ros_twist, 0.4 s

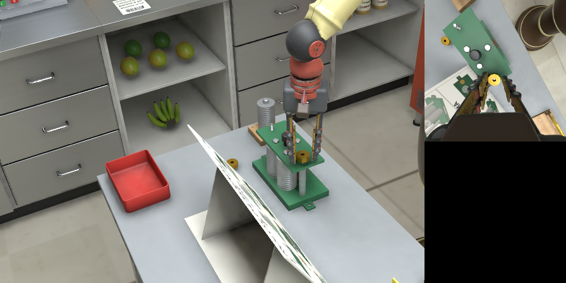R 601 -50 150, 1 0 -100, -82 58 -1, 35. Base. Camera 1193 795 968, -32 -73 -60, -88 46 -9

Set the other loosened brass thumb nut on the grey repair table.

twist: {linear: {x: -0.001, y: -0.003, z: -0.001}, angular: {x: 0.00, y: 0.00, z: 0.00}}
gripper: {position: 0.020}
cmd_vel: {linear: {x: 0.000, y: 0.000}, angular: {z: 0.000}}
